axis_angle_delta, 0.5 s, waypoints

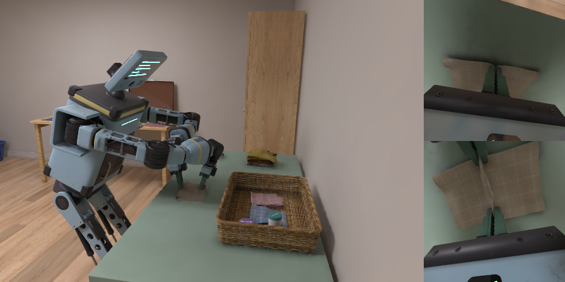R 515 6 30, -28 -1 -96, -2 100 -1, 3. L 412 2 30, 19 -1 -98, -1 100 -1, 3. Base. Camera 821 -1345 622, -18 95 -25, 98 19 1

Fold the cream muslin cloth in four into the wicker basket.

right position: 0.1 0.0 4.9; rotation: 0.10 -0.22 0.97 0.2; gripper: 0.1
left position: 0.0 0.1 4.8; rotation: -0.23 -0.95 0.21 0.1; gripper: 0.1
